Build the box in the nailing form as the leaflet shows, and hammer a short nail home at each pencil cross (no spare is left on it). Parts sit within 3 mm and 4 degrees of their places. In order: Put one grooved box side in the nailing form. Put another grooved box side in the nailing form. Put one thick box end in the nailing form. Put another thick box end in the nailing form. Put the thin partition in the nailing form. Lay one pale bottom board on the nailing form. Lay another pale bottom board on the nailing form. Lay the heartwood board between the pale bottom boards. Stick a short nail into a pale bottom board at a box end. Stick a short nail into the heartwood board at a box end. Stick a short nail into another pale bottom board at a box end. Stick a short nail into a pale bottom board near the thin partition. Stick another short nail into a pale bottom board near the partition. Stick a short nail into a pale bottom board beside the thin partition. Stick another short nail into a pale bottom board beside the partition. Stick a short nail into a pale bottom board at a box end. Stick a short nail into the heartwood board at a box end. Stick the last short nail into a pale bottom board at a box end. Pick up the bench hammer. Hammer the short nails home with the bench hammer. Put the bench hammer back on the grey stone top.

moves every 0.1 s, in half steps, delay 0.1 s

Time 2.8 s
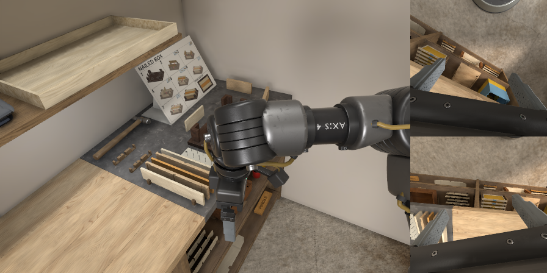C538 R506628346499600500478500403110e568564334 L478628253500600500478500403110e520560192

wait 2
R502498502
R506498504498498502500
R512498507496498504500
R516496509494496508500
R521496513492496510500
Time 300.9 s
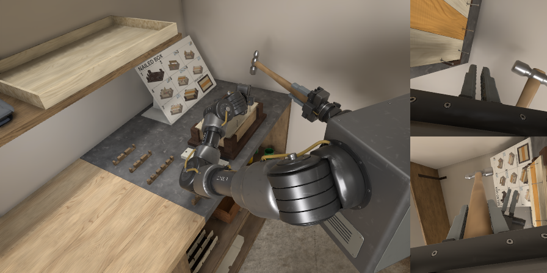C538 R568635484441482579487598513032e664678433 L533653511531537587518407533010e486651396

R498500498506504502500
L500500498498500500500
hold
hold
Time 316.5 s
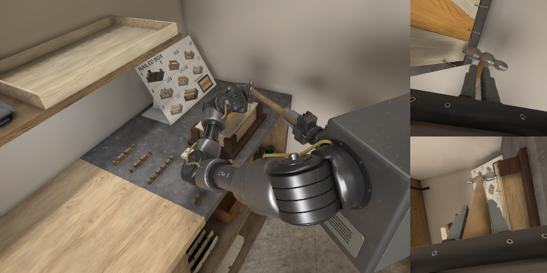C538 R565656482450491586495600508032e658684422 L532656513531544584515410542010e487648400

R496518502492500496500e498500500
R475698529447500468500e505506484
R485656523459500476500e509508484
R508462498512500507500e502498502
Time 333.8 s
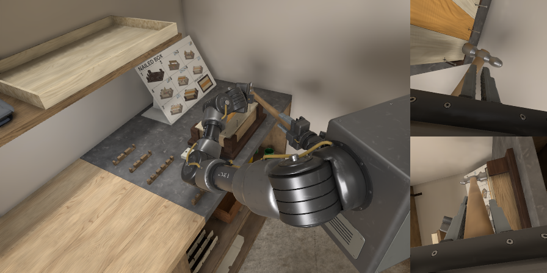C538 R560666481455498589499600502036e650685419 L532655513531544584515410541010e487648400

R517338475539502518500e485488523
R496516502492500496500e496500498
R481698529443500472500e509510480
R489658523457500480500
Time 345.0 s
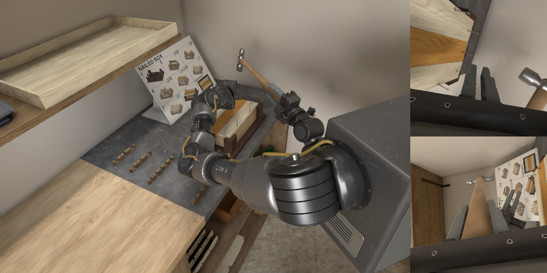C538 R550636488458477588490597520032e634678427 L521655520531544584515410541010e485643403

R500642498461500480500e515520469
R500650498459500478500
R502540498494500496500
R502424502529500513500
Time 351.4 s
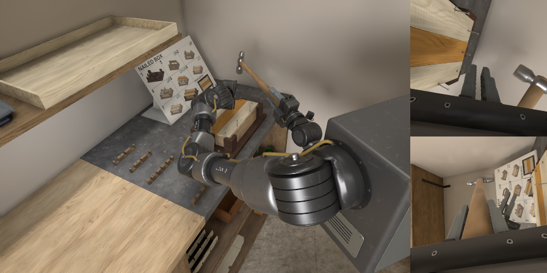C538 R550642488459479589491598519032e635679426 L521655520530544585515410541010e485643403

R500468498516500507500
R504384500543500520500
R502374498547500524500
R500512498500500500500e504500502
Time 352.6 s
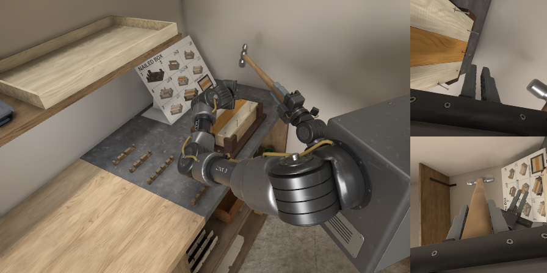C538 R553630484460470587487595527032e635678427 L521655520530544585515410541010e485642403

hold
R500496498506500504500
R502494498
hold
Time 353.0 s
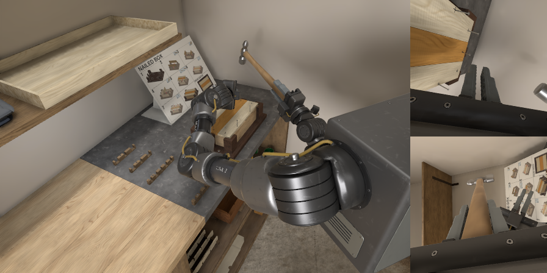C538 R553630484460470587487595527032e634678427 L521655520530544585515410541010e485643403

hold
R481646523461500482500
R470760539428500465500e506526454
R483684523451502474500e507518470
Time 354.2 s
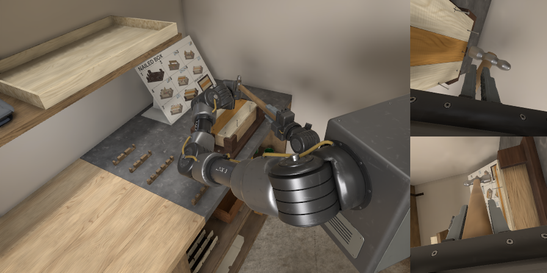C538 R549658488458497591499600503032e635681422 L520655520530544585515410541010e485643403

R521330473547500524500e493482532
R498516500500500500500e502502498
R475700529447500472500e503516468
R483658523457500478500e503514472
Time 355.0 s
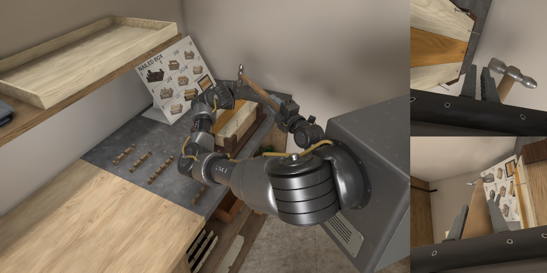C538 R551642486459483589492598515032e635680424 L521655520530544584515410541010e485643403

R475698527445500472500e503516468
R483660523455500478500e503514472
R504468496510500506500e500498506
R521348475541500518500e499488526
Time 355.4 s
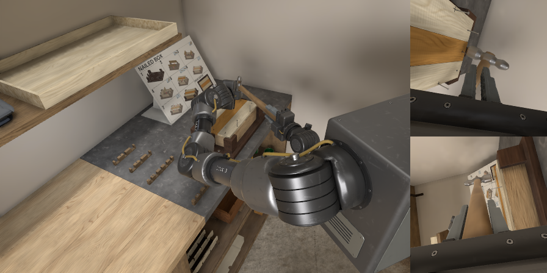C538 R549659488458497591499600503032e635681422 L520655520530544585515410541010e485642403

R519330475549500526500e493482532
R498516500500500500500e504502498
R475700527445500474500e503516470
R483656521457500478500
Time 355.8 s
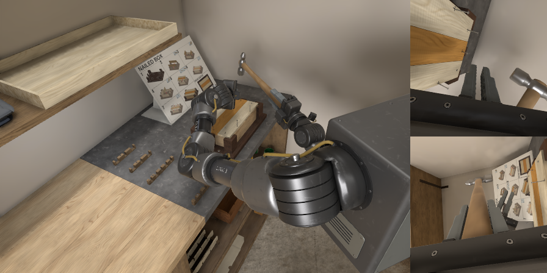C538 R550647486458486590494599512032e635679426 L521654519530544585515410541010e485643403

R504468496510500506500
R523344475539500518500
R521330473547500526500
R496514500502500502500e504500502
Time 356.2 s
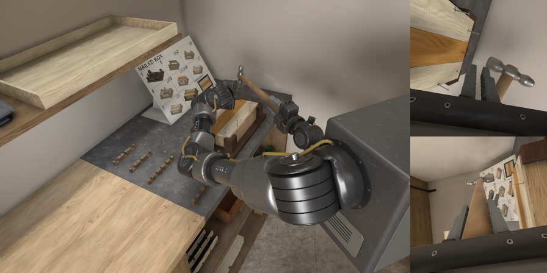C538 R551643486459483590492599515032e635680424 L521655520531544584515410541010e485643403

R475700529445500472500e503514474
R483658523457500478500e503514476
R506464494512500505500e502498506
R521346475541500518500e497486526
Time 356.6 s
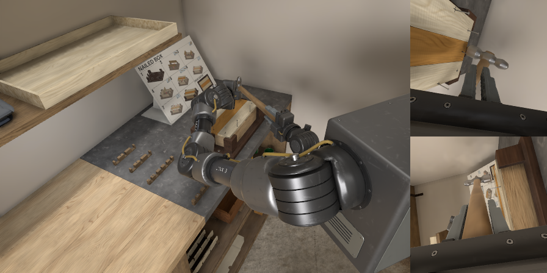C538 R548660489458498591499600502033e635681422 L521655520530544585515410541010e485643403

R523304469553500528500e492476538
R517364477543500522500
R508438490
R500490500506500502500
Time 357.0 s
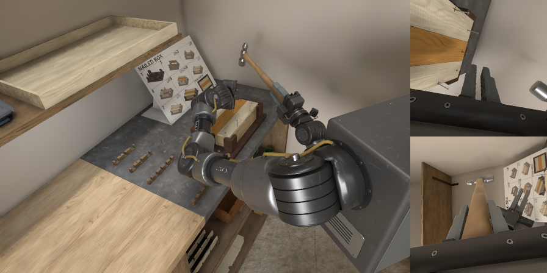C538 R552632484460470587487595527032e634678428 L521655520530544585515410541010e485642403

hold
hold
R504506500502500502500
R502542506494500498500
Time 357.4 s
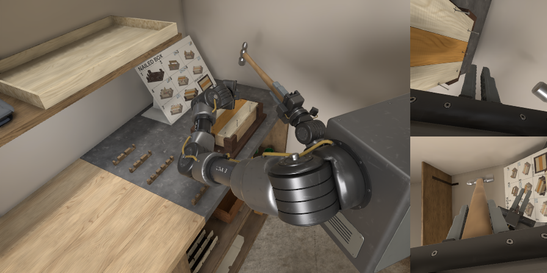C538 R552631484460470587487595527032e634678428 L521655520530544585515410541010e485643403

R485668527457500480500
R472764539430500465500e510524460
R483666523457500478500
R508460494516500507500
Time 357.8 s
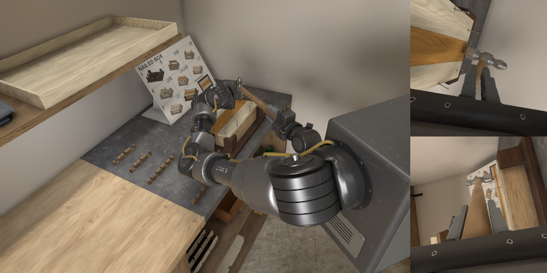C538 R549662489458500591499600500036e636681422 L521655520530544585515410541010e485643403

R523348477535500516500
R521338475537500518500e491484530
R496512500492500496500e496498502
R473696525445500472500e499512476
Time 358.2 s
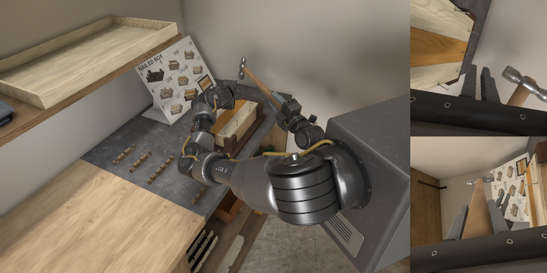C538 R552641485459478588490598520032e636680425 L521655520530544585515410541010e485643403

R483658523457500480500
R506464496512500507500
R525348475535500516500
R523338473537502518500e491484528
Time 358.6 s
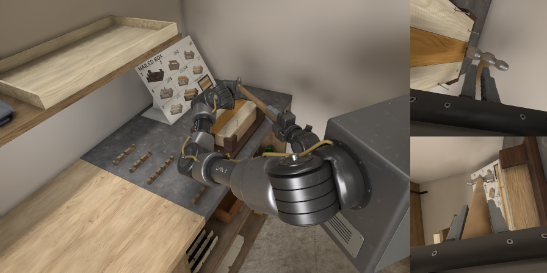C538 R550656488458491590496600508032e637681423 L520655520530544584515410541010e485643403

R496516500492500496500e496498500
R473698527443500472500e499512474
R481660523457500478500
R506462496512500507500
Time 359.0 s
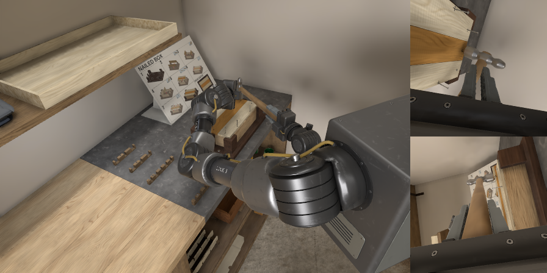C538 R548662489458499591499600501035e636681423 L521655519530544585515410541010e485643403

R523350477535500516500
R521338475537500518500e493484530
R496518502492500496500e498498502
R473698527443500472500e499512476
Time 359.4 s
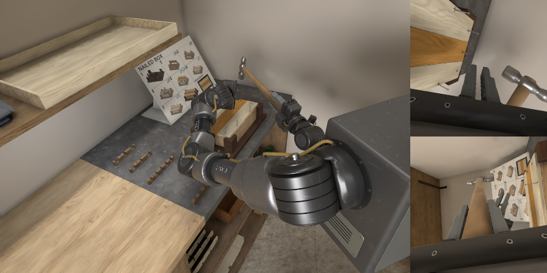C538 R552641485459478588490597520032e636680425 L521655520531544585515410541010e485643403

R483660523457500478500
R506470496510500506500
R523350475537500516500
R521340475539500520500
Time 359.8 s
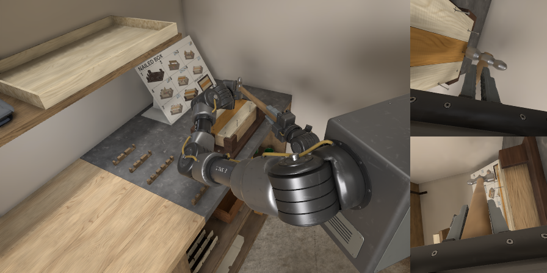C538 R550656488458491590497600508032e637681423 L520655520530544584515410541010e485643403

R496516502494500496500e498500502
R475700527445500472500e501512476
R483660521457500478500e503512478
R506468496510500506500e502498504
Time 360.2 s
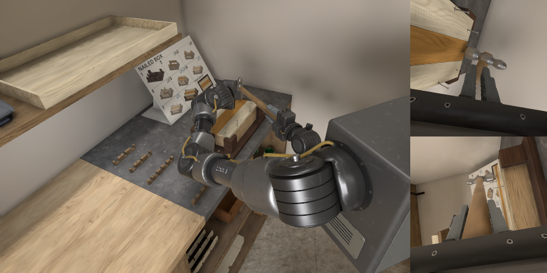C538 R548663489458501591500600499036e636681424 L521655520530544585515410541010e485643403

R523350477537500518500e499488526
R521340475539500520500e493484528
R496516500492500496500e498500498
R473696527443500472500e499514470
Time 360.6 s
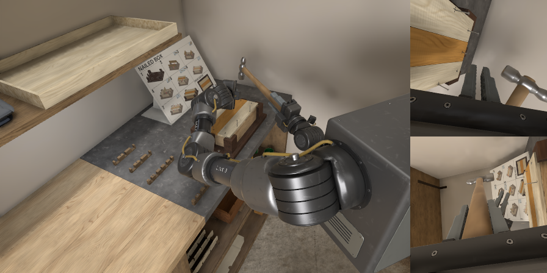C538 R551641485459477588490597520032e636679426 L521655520530544585515410541010e485643403

R483658523457500478500e503514476
R506466496512500507500e504498506
R523352475535500516500e501488524
R523314469545500522500e492480534
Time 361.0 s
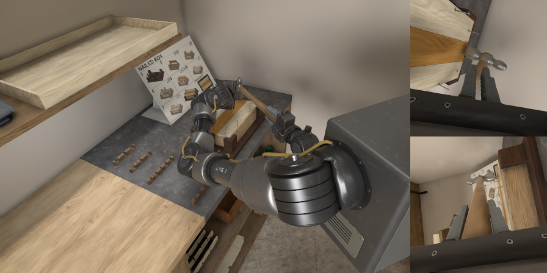C538 R549657487458491590496600508032e637681423 L520655520530544584515410541010e485643403

R517364475537500516500
R507438488518500509500
hold
hold
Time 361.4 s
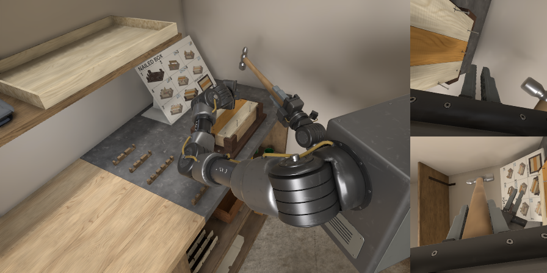C538 R552635484460472587488596525032e635678428 L521655520530544585515410541010e485643403

hold
R485644523463498482500
R474760541428496465500e520522465
R487684527451498474500e519516479
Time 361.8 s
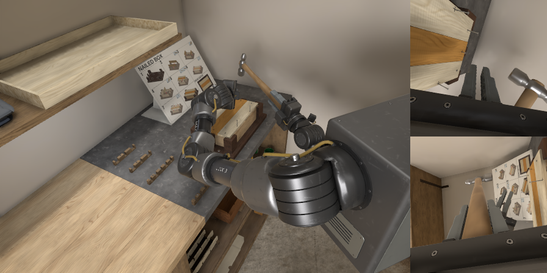C538 R550650487458487590494599512032e636679427 L521655520530544585515410541010e485643403

R510464496512500505500e509494512
R523350475537500514500e499488526
R519338475539500518500e493482528
R496518502492500496500e498500498
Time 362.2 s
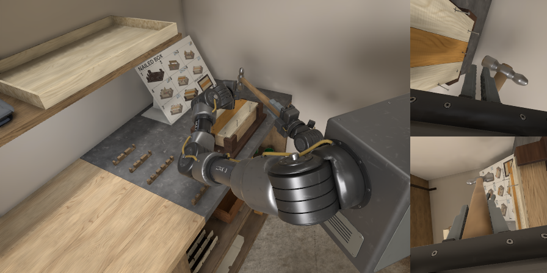C538 R551647486457483589493599516032e638680426 L521655520530544584515410541010e485643403

R477696529443500474500e501514472
R485656523457500480500e503514478
R506466496512500505500e502498506
R521350477537500516500e497486524
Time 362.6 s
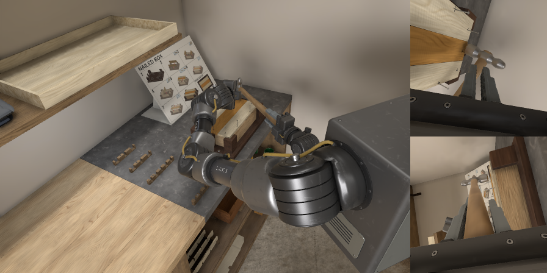C538 R549663489456496590498600503033e638681424 L521655520530544585515410541010e485643403

R521338475539500518500e491484528
R496516502492500496500e496500498
R477696527443500472500e501514472
R485658523457500478500e503512476
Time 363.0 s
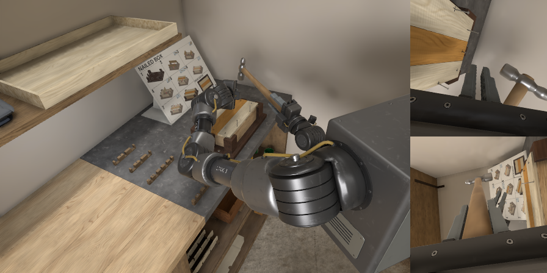C538 R550651487457489589495599510032e637679427 L521654519530544585515410541010e485643403

R508464496512500505500e502498506
R521350477537500516500e497488524
R519340475539500520500e491482528
R496518502492500496500e498500498
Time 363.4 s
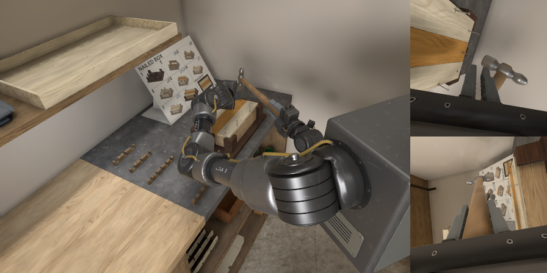C538 R551647486457483589493599515032e638680426 L521655520530544584515410542010e485643403

R477698527445500472500e501514472
R485656521457500480500e503514476
R506466496512500507500e502498506
R521350477535500516500e499486526
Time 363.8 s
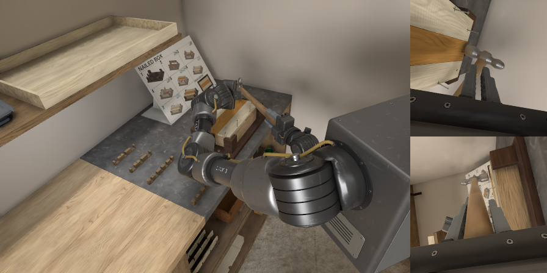C538 R549663488456496590498600504032e638681424 L521655520530544585515410541010e485642403

R521338477539500518500e493482528
R496518502492500496500e498500498
R477698527443500472500e501516472
R483660521455500478500e503514476
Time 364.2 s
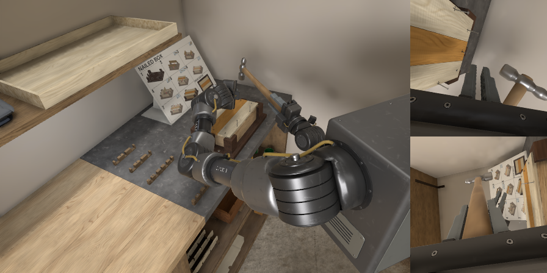C538 R550652487457488589495599510032e638679428 L521654519530544585515410541010e485642403

R508464496512500505500e502498506
R521350477535500516500e499486526
R519340475537500518500
R496516500492500496500
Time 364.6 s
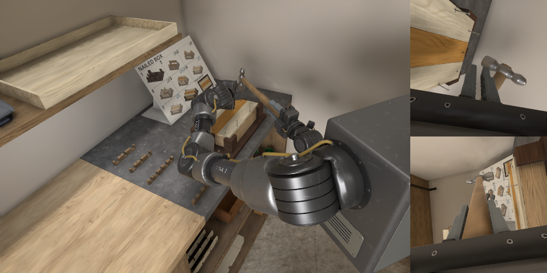C538 R551648486457482589492598516032e638680426 L521655520531544584515410542010e485643403

R475698527443500472500e501516472
R485658523457500478500
R508464498512500505500
R521350477535500516500
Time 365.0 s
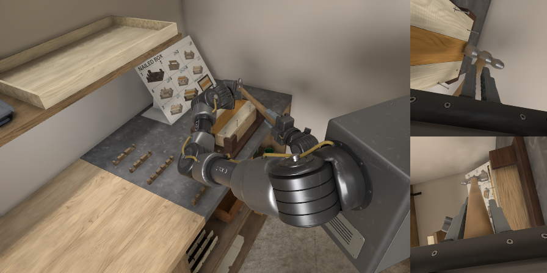C538 R549663488457496590498600504033e638681424 L521655520530544585515410541010e485643403

R523314471545500524500
R515368475535500518500
R507438488
R502490500504500502500
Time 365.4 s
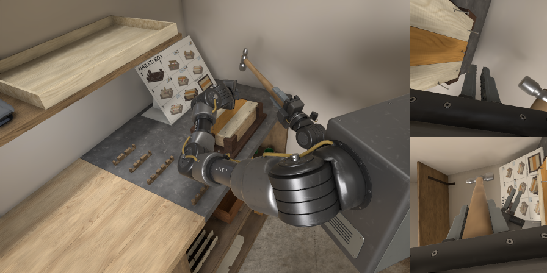C538 R552636484458472586488596526032e637678428 L521655520531544585515410541010e485643403

hold
R502496500
R491576512484500491500
R474722535443498471500
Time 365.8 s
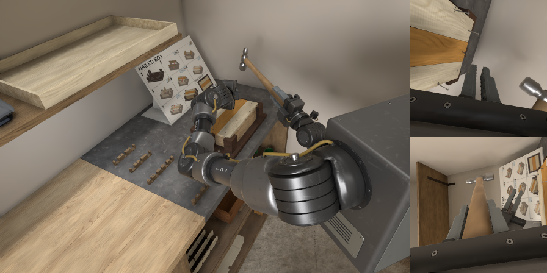C538 R552636484458473587488596524032e637678428 L521655520530544585515410541010e485643403

R478730537441498469500e513520467
R498564508488500495500e510504496
R517402483527500511500e503490520
R523322471543500520500e493482530
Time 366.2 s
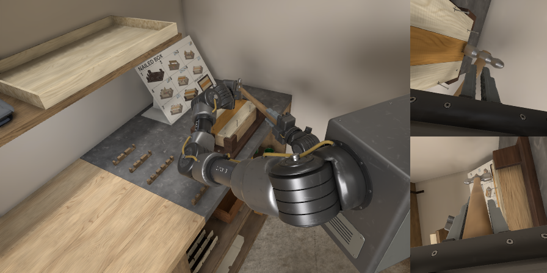C538 R550661488456493589497600506032e639681424 L521655520530544585515410541010e485642403

R509410488518500509500e493490516
R485626519461500482500e497508484
R479702531445500472500
R496562510488502495500
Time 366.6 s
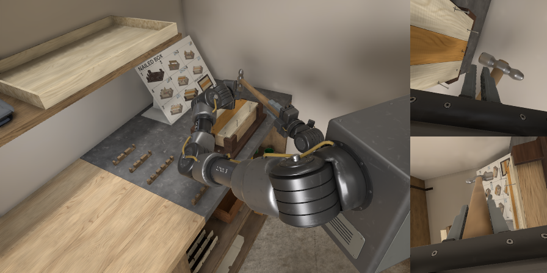C538 R549661488456498590500600502032e638680426 L521654519530544585515410541010e485643403

R515400483527500511500
R521318469543500520500e493482532
R509410486519500511500e497488520
R485626519461500482500e499506488
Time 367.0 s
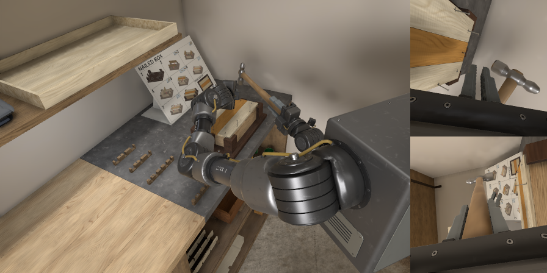C538 R552644486457478588491598520032e639680426 L521655520530544584515410541010e485643403

R481700531445500472500
R498560510488500493500
R515400483527500511500
R521318471545500522500e493482530
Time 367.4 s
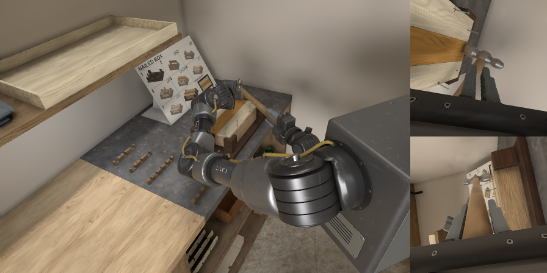C538 R550661488456494589498600506032e639681424 L521655520530544585515410541010e485643403

R507408486521500511500e493488518
R485624519463500484500e499506488
R479700529443500472500e503516474
R498560510486500493500e504506492
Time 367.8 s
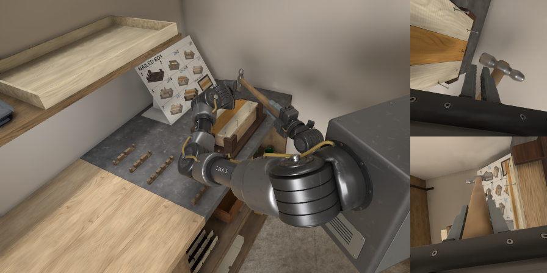C538 R549661488456498590499600502032e638680426 L521654519530544585515410541010e485643403

R515398481527500511500e503492516
R523318469543500520500e495482530
R509406486521500511500e493488516
R483622519463500482500e499508484
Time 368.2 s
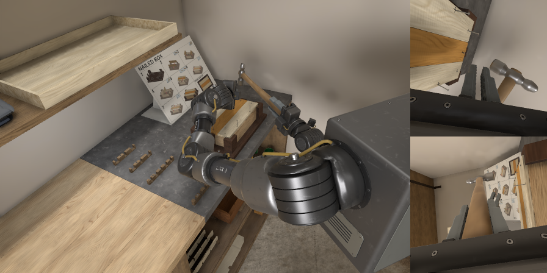C538 R552644486457479588491598519032e639680427 L521655520530544584515410541010e485643403

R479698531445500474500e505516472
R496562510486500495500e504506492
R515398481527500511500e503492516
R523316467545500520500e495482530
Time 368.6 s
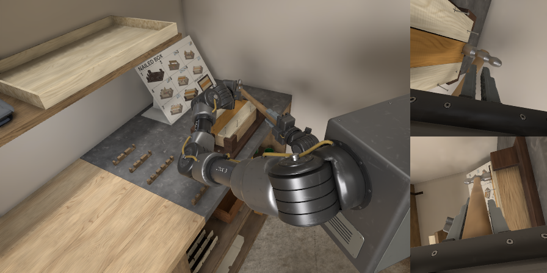C538 R549662489456494590498600505032e639681425 L520655520530544584515410541010e485643403

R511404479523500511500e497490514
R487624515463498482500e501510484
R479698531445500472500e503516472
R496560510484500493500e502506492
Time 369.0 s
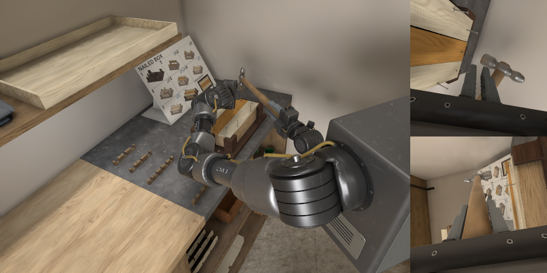C538 R550662488456497590499600503033e639680427 L521654519530544585515410541010e485643403

R513396483527500511500e501490516
R523314467545500522500e495482532
R521322469545500522500
R513396479529500515500
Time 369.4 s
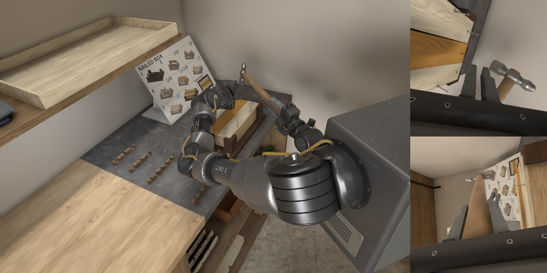C538 R552644486457478588491597520032e639679427 L521655520531544584515410541010e485643403

R504464494
hold
L500500500
hold
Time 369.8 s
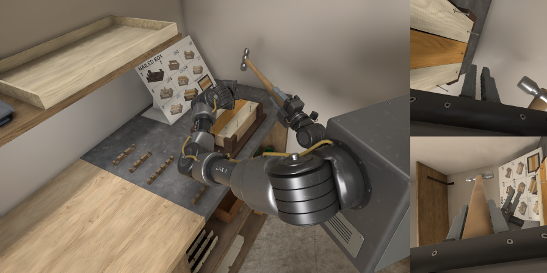C538 R552637485458472586488596525032e638678429 L521655520530544584515410541010e485643403

hold
R502494498
R502494498
hold
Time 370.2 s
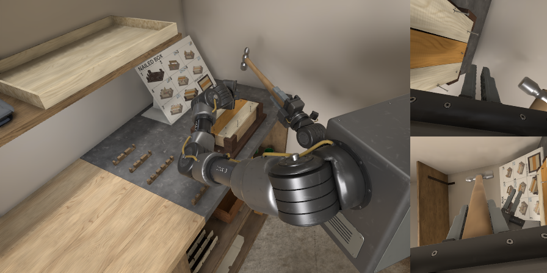C538 R553637484458472586488596525032e638678429 L521655520530544585515410541010e485643403

hold
R500494494506496502500
R494520494498494496500
R481648517461494480500e519516481
R476756537432498465500e514522465
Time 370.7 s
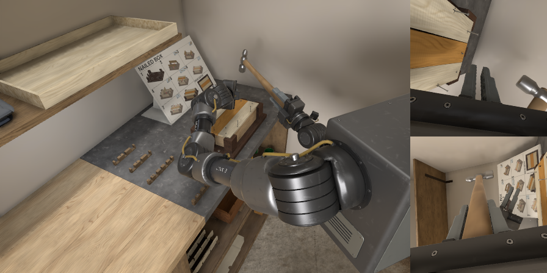C538 R552639484454476586489597522032e639678430 L521655520530544585515410541010e485643403

R489664525459502480500e511514477
R508462494514502507500e502498504
R519346473535500516500e493488522
R517336473539500518500e489484527
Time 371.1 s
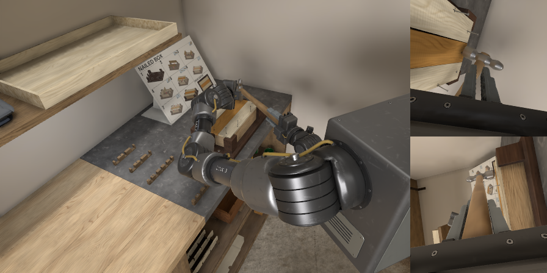C538 R550658486453491588497600509032e642680426 L521655520530544584515410541010e485642403

R498516502492500496500e500500498
R481696529443500472500e507514476
R491654524457500480500e509514480
R508460496514500507500e502498506
